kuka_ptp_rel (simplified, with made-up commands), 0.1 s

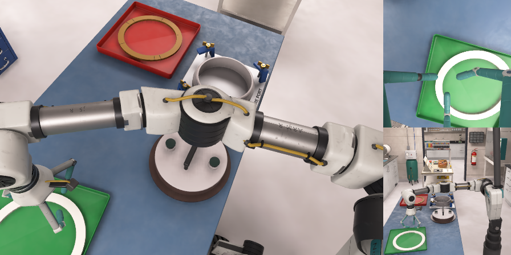R joints 97 -2 -86 34 -96 94 133, 710 74 48, -1 -5 -100, 13 99 -5, 47, tips 0 -30 168, 26 15 168, -26 15 168. Torso joints 262. Base. Camera 392 166 794, 11 -51 -85, -92 -38 10

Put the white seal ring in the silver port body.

PTP_REL {A1 0.04, A2 -0.26, A3 -0.04, A4 -0.26, A5 -0.04, A6 0.04, A7 -0.01}
GRIP(46.8)
SET_base({forward 0.0, left -1.5, turn_left 0.01})
